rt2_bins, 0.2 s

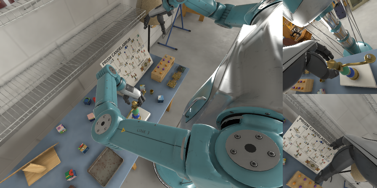R 479 -316 417, 0 0 -100, 100 0 0, 96, tips 15 -12 123, 21 106 124, 4 106 125. L 390 55 231, 1 0 -100, 90 44 1, 37, tips 15 -21 124, 24 -72 125, 6 -73 125. Base. Camera 145 347 875, 31 -46 -83, -85 -52 -3

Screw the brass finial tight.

0 128 128 128 128 128 128 0 128 128 128 128 128 128 128 128 128 128 128 128 127 128 209 161 128 128 128 128 128 128 128 129 128 128 128 128
